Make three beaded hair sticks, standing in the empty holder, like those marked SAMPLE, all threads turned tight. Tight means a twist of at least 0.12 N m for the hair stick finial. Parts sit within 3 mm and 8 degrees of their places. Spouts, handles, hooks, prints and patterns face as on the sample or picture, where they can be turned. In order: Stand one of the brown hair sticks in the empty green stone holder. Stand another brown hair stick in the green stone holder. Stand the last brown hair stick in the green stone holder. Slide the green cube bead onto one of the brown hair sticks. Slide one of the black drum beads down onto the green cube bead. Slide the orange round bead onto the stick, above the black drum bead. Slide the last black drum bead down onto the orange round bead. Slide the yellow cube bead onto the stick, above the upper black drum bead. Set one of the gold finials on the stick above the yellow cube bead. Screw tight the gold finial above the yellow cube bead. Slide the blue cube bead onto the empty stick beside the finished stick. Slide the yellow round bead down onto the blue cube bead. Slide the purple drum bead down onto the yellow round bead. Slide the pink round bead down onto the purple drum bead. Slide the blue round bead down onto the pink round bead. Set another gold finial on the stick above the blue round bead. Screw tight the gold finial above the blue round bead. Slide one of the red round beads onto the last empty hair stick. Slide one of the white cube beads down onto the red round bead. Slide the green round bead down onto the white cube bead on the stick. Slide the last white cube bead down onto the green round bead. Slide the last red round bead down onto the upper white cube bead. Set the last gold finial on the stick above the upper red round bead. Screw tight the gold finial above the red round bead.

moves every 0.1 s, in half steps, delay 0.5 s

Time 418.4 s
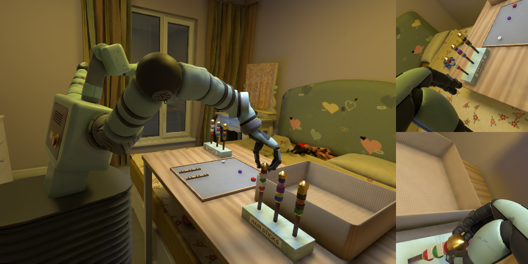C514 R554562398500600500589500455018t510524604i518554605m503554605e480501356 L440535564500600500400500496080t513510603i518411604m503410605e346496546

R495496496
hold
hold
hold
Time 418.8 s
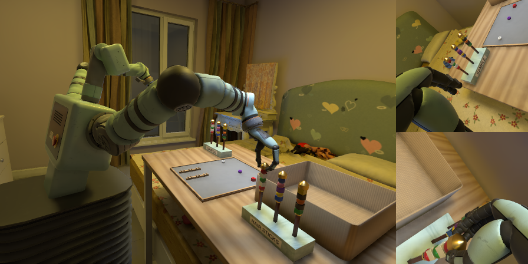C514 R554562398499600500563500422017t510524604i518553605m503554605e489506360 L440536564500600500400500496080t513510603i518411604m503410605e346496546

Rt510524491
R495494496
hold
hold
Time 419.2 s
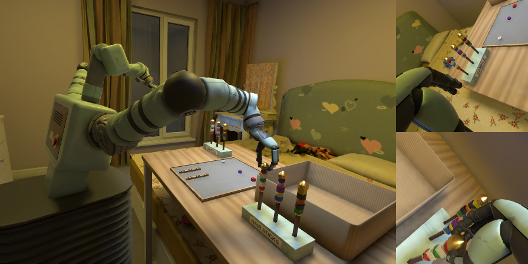C514 R554562398499600500555500416016t509524604i519553605m503554605e492509361 L440535564500600500400500496080t513510603i518411604m503410605e346496546

Rt506513496i498492497m500496498
Rt499500500i500499500m500500501
Rt500499500i500501500m500501500
Rt501499500i500502500m500502500
Rt501499500i500502500m500503500
Rt501498500i500502500m500503500
Rt502495500i500506500m500505500
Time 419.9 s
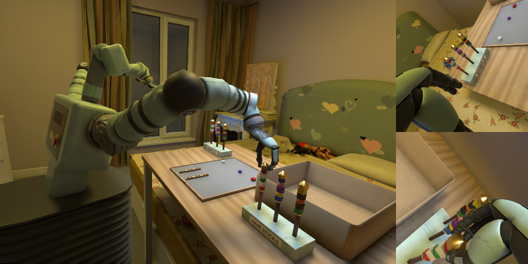C514 R554562398499600500555500416017t510524604i519553605m503553605e492509361 L440536564500600500400500496080t513510603i518411604m503410605e346496546

Rt503496500i499505500
Rt502498500m501503500
Ri499501500
Rt501500500
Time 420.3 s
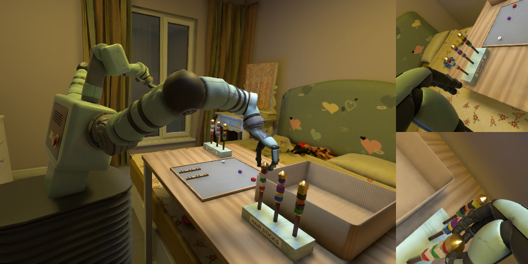C514 R554562398499600500555500416022t509521604i519556606m503556605e492508361 L440535564500600500400500496080t513510603i518411604m503410605e346496546

hold
hold
R495484497t500497500i500503500m500503500
R495470497
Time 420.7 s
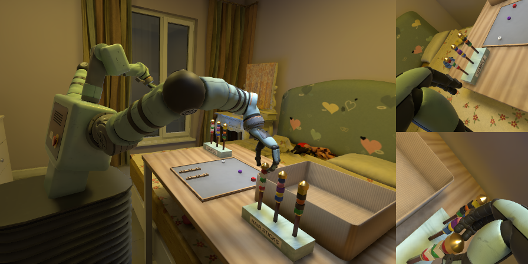C514 R554562398499600500555500416031t512517604i518561606m503561605e492508361 L440536564500600500400500496080t513510603i518411604m503410605e346496546

R495454497499500497500t500492500i500508500m500508500e494488504
R490442498t500488500i500512500m500512500e490482506
R471442500m500511500e476466504
R452446499e462456502
R434458500e451456497
R429472500e450462494
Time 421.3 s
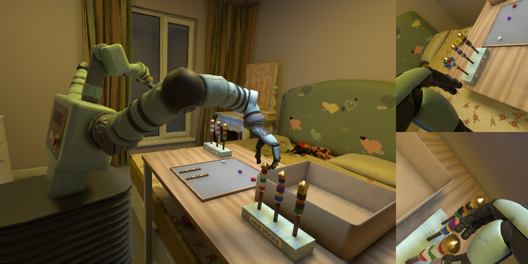C514 R554559398499600500555500416035t512515604i518563606m504563605e491507362 L440536564500600500400500496080t513510603i518411604m503410605e346496546

R444482498
R463492498
R483498499
hold
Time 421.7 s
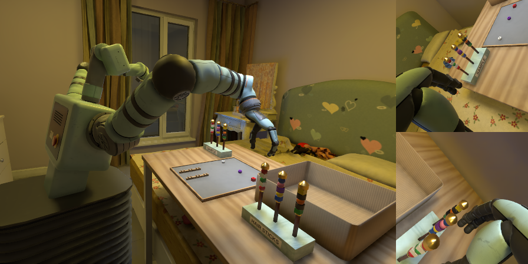C514 R549548398501600500555499416057t512505604i518574606m504575605e485499362 L440535564500600500400500496080t513510603i518411604m503410605e346496546

hold
R496496498
Rt501498500i499503500m500502500
Rt501492500i499508500m500508500
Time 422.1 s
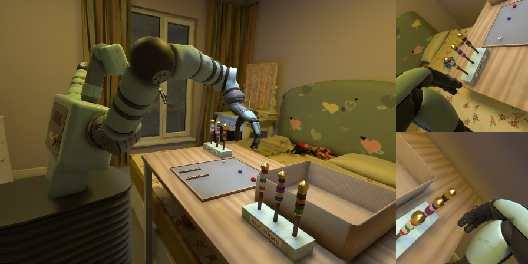C514 R537544399501600499555499416059t512504604i518575606m504575605e476493361 L440535564500600500400500496080t513510603i518411604m503410605e346496546

Rt500487499i500513499m500513500
Rt500488499m500512500
Rt500493499i500506499
hold
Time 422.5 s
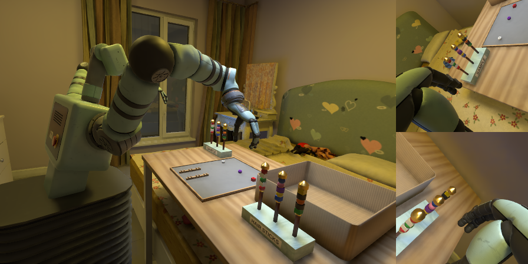C514 R536544399500600499555499416059t512504604i518575606m504575605e475493361 L440536564500600500400500496080t513510603i518411604m503410605e346496546

hold
hold
hold
hold
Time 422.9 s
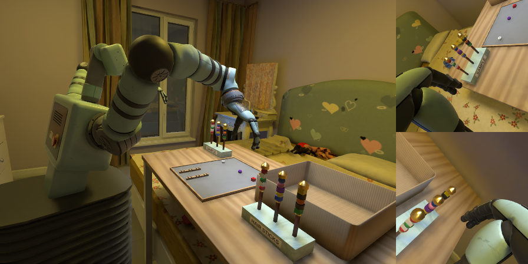C514 R536544399500600499555499416081t513492604i518587605m503587605e475493361 L440536564500600500400500496080t513510603i518411604m503410605e346496546

hold
hold
R498498499
hold
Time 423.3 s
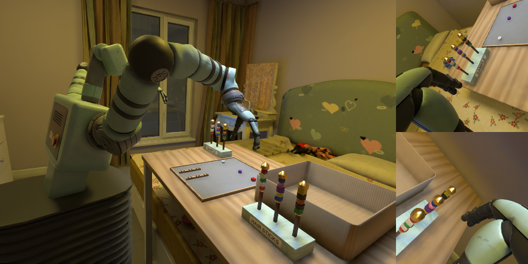C514 R536544399500600499555499416081t513489603i518588605m503590605e475493361 L440536564500600500400500496080t513510603i518411604m503410605e346496546

R498498499
hold
hold
hold
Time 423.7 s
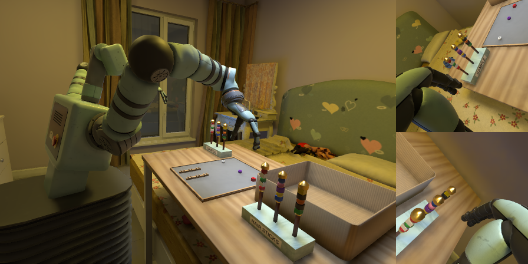C514 R536544399500600499555499416081t513489603i518588605m503590605e475493361 L440536564500600500400500496080t513510603i518411604m503410605e346496546

done
